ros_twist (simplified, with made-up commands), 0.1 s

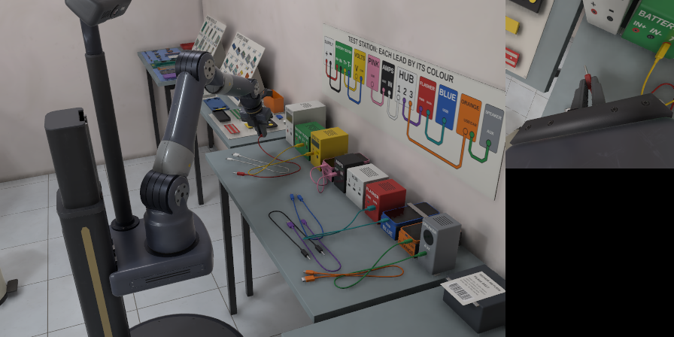R 498 411 884, 31 27 -91, 67 -74 1, 10. Base. Camera -89 -1303 1638, 27 85 -45, 95 -32 -4

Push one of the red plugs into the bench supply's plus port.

twist: {linear: {x: 0.057, y: 0.082, z: 0.002}, angular: {x: -0.01, y: 0.00, z: -1.18}}
gripper: {position: 0.000}
cmd_vel: {linear: {x: 0.000, y: 0.000}, angular: {z: 0.00}}
